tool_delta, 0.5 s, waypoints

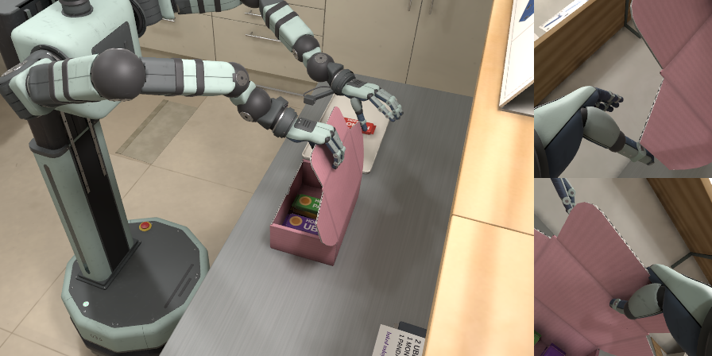R 132 736 831, 47 87 -18, 81 -50 -32, 2, tips 13 33 104, 18 47 105, 3 48 105, -11 48 102. L 251 756 979, 49 71 -50, -51 70 50, 81, tips 12 11 103, 18 -89 104, 3 -89 105, -11 -91 103. Base. Camera 1779, -1 69 72, 100 1 0

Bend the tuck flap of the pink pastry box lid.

R500502483506500499499t500504499i500501501m500501500r500500500 L492497502499500501500t500500500i500500500m500500500r500501500 B500500500
